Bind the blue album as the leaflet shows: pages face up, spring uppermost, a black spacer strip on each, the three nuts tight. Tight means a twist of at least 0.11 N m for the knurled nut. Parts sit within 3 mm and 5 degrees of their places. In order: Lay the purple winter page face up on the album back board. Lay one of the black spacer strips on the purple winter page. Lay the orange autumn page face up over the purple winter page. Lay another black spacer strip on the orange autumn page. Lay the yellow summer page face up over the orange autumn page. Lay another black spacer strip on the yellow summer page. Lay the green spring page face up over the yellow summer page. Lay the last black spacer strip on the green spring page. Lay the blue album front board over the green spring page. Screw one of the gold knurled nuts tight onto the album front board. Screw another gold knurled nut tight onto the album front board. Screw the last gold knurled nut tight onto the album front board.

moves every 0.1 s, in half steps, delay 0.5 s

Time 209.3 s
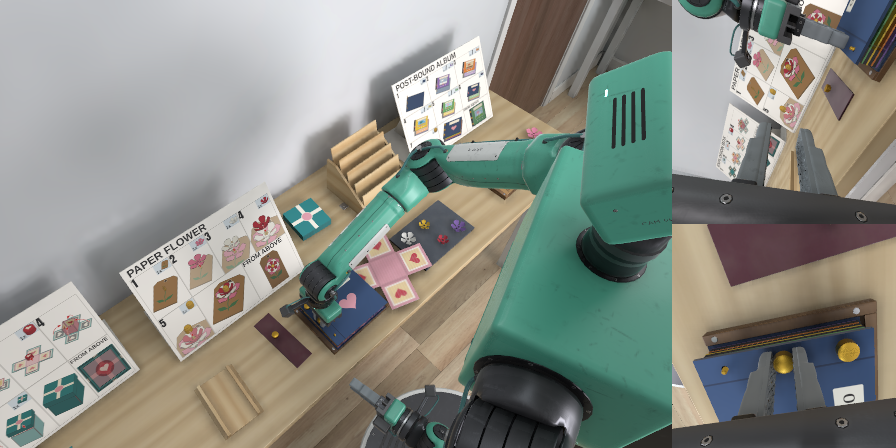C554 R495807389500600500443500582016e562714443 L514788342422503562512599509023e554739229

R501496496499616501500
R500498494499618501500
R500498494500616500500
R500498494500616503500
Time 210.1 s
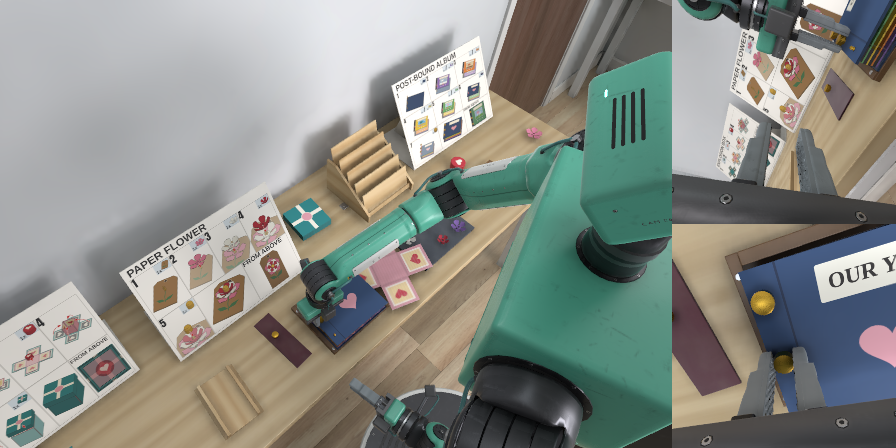C554 R495807389500600500587500549017e574729434 L513788342422503562512599509023e554739229

R501498499500530500500
hold
hold
R503498497500518500500
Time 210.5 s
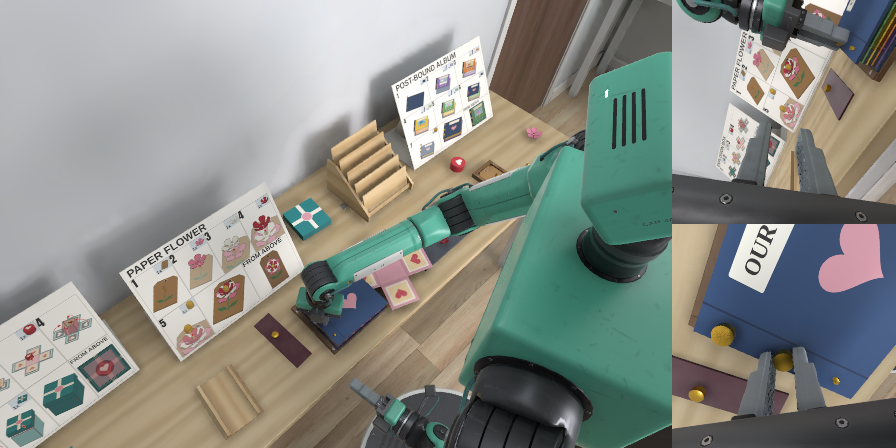C554 R495807389500600500595500470017e579735425 L513789342422503562512599509023e554739229

R503498497500534500500
R503498497500528500500
hold
hold
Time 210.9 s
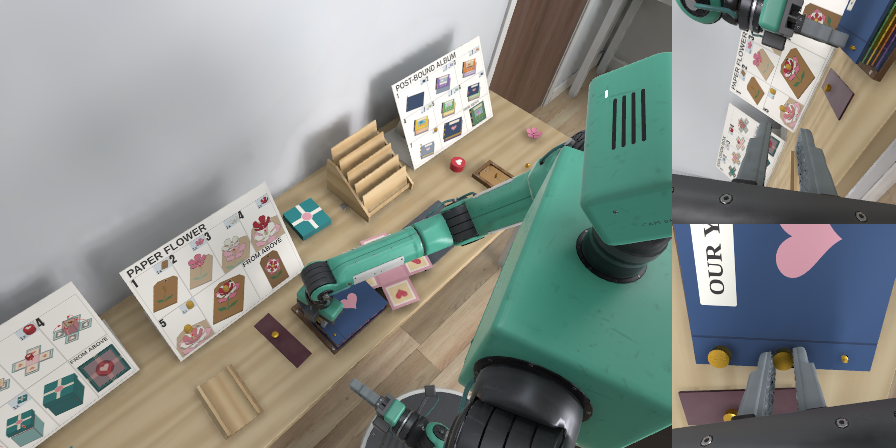C554 R495807389500600500581500441017e581738421 L513789342422503562512599509023e554739229

R503500500499500501510
hold
hold
hold
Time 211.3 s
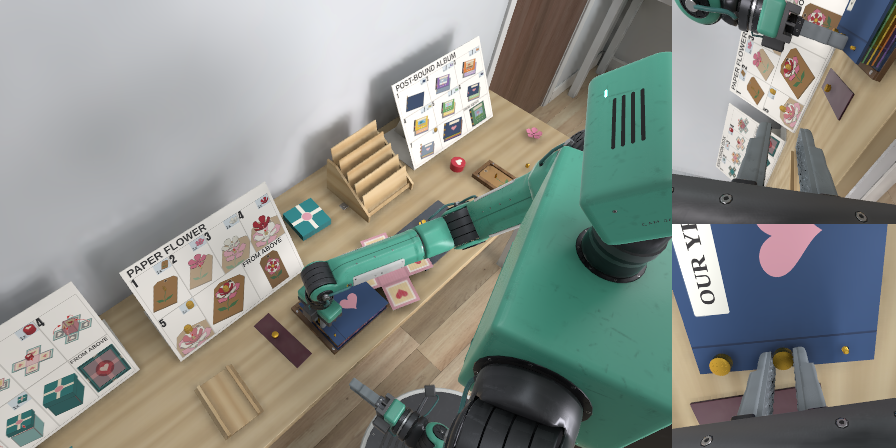C554 R495807388500600500570500429017e582739419 L513789342422503562512599509023e554739229

R500494500501500501513
R500478500501498501500
R501462499500492500500
R494462497500476500500
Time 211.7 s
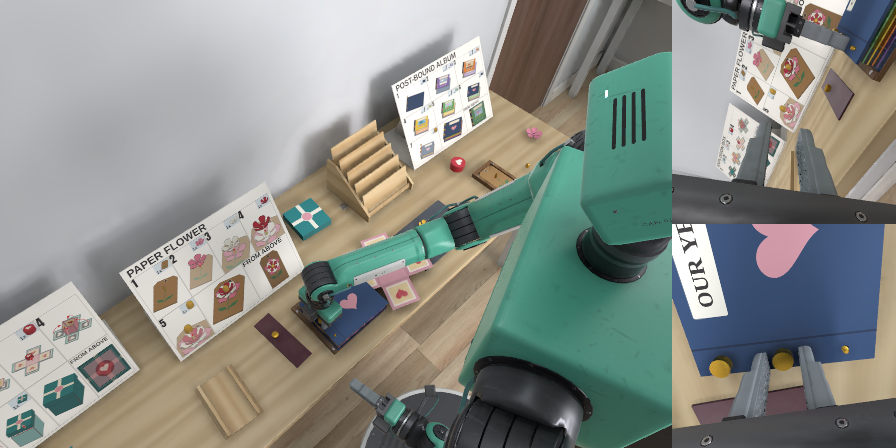C554 R495807388500600499570500428027e582739419 L513789342422503562512599509023e554739229

R486472498501458499500
R479486496501438499500
R473496496499422499500
R469502495499412499500
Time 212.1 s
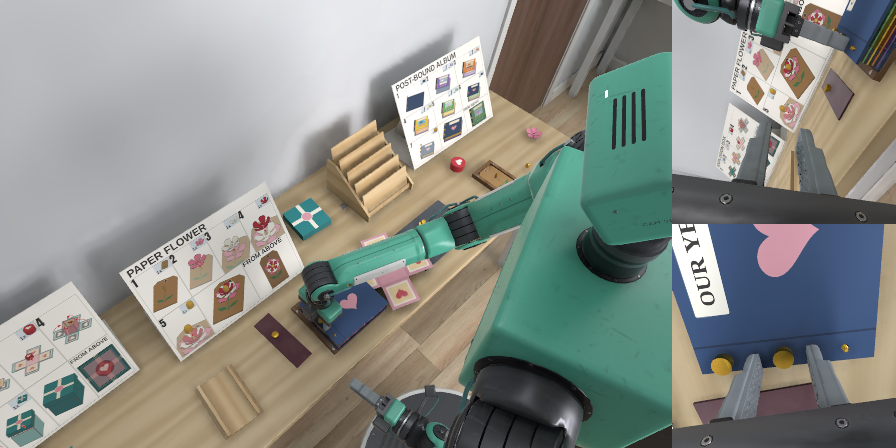C554 R495805388499600500570501429040e583739419 L513789342422503562512599509023e554739229

R466502495500408500500
R466500492500404500500
R466500492500404500500
R464500494500404500500
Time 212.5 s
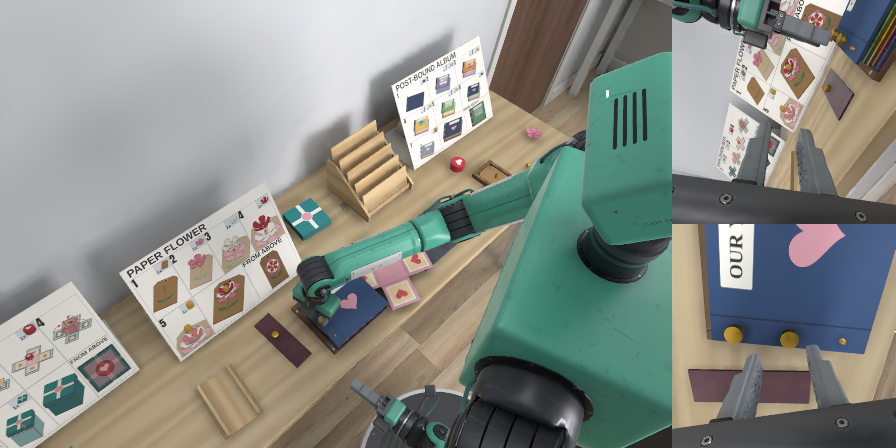C554 R492800388500600500587501452040e578736423 L513789342422503562512599509023e554739229

R466502495500404500500
R464502494500404500500
R464502494500404500500
R464500494500404500500
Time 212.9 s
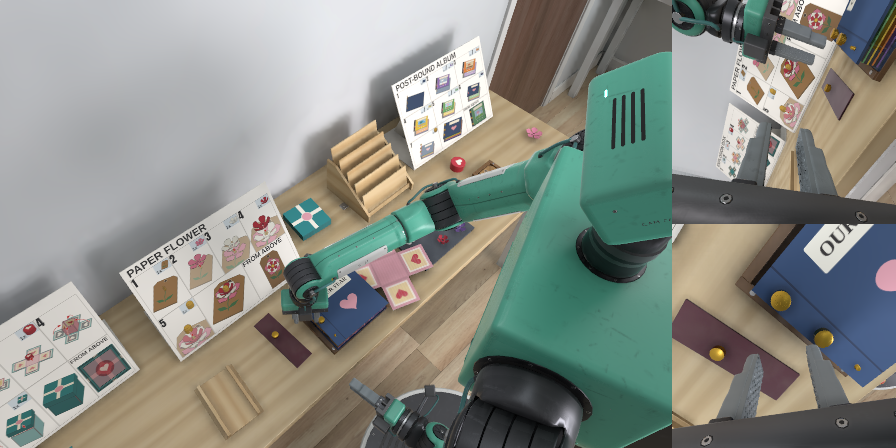C554 R486800387500600500600500507040e568729427 L513789342422503562512599509023e554739229

R464500494500404500500
R466500495500408500500
R469502495500416500500
R476508496500432500500
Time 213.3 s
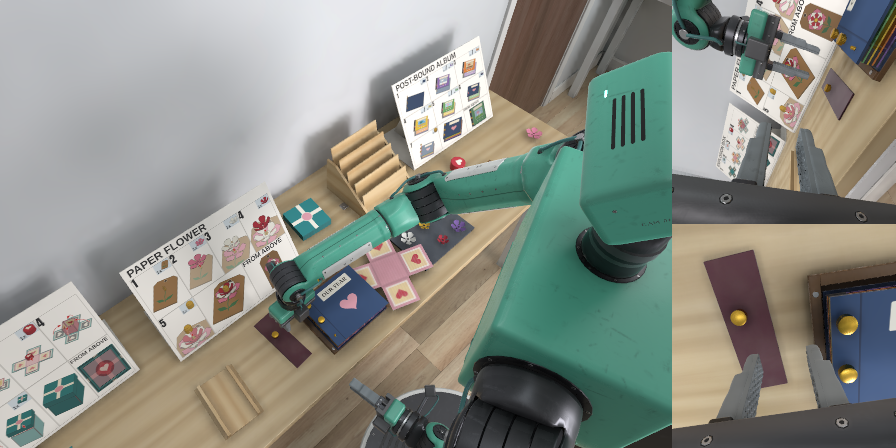C554 R477801385500600500566500576040e557722428 L513789342422503562512599509023e554739229

R480514495500446500500
R487524499500470500500
R496532499
R503524500
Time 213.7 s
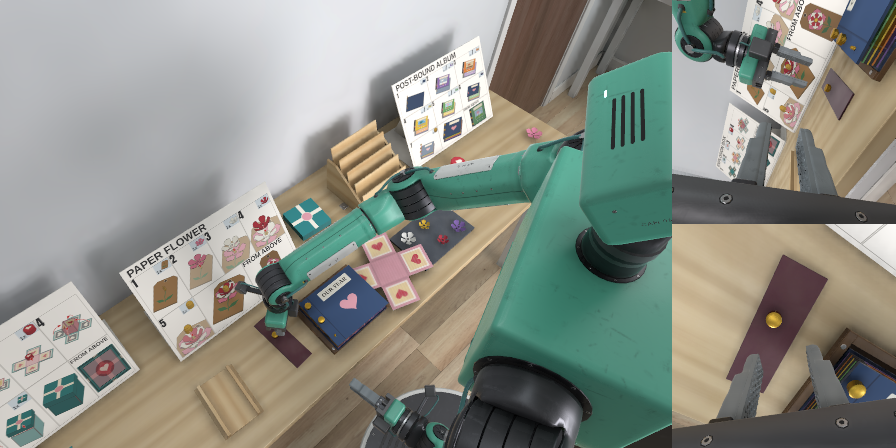C554 R469802383500600500503500600040e548716425 L513789342422503562512599509023e554739229

hold
hold
hold
R503512500500500500487
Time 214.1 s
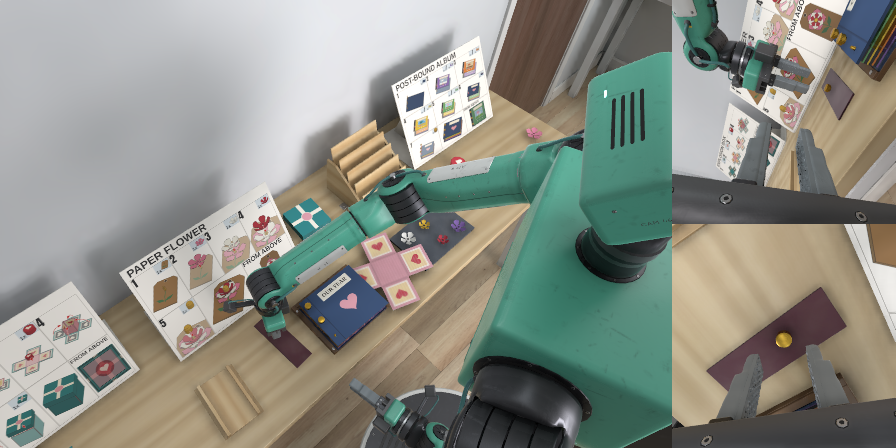C554 R465805383500600500465500594040e542713420 L513789342422503562512599509023e554739229

R503524500
R504528498
R503524500
R503522500
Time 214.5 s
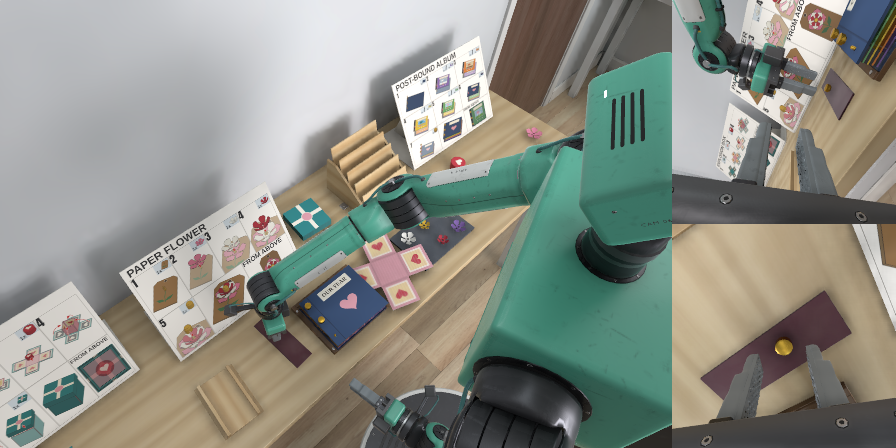C554 R465808382500600500465500594040e542714418 L513789342422503562512599509023e554739229

R503520500
hold
R501502501499500501473
hold
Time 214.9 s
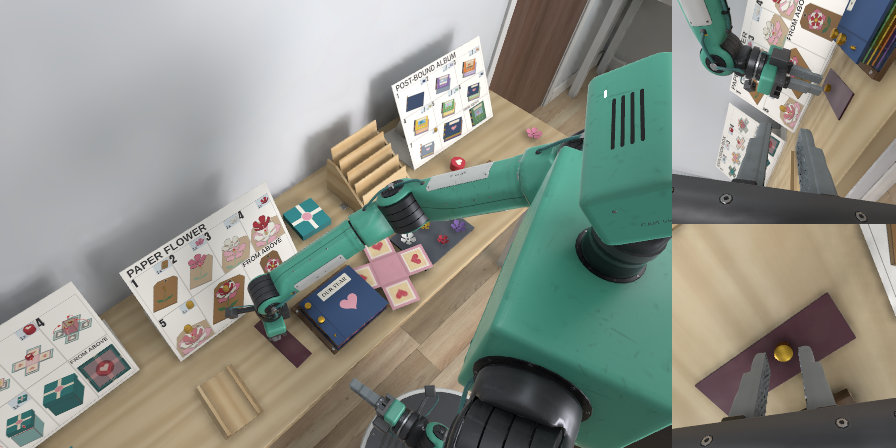C554 R465813382500600500465500594027e542716415 L513789342422503562512599509023e554739229

hold
hold
R503494500
R503480500501496501500
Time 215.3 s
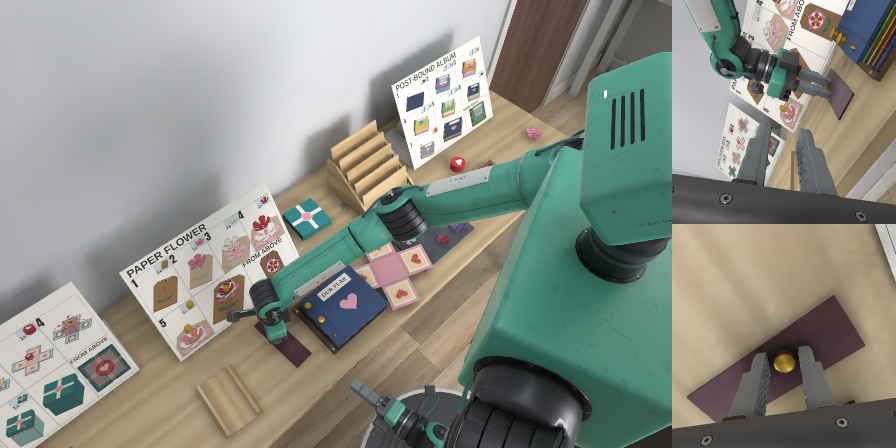C554 R465817382500600500465500594027e542717412 L513789342422503562512599509023e554739229

R503462500501490501500
R504442498500482500500
R510434498500472497500
R520450497500450497500
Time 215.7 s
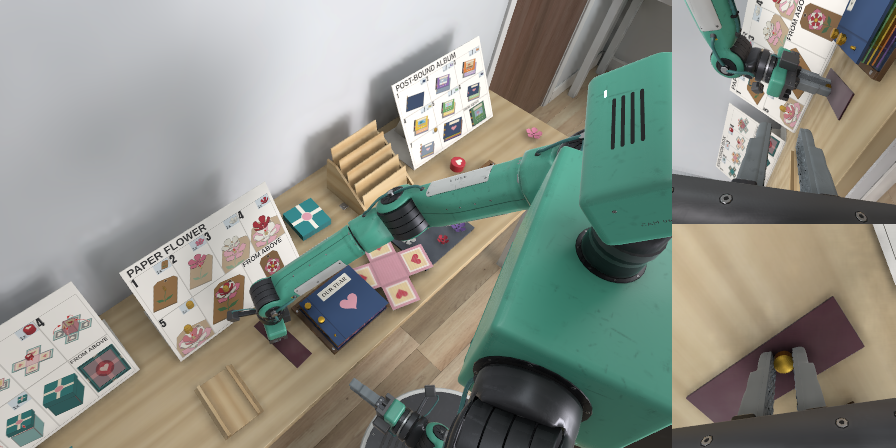C554 R465817382500600499465500594017e542717412 L513789342422503562512599509023e554739229

R530476498500430497500
R537490496500418500500
R538490495500410500500
R542490496499406499500
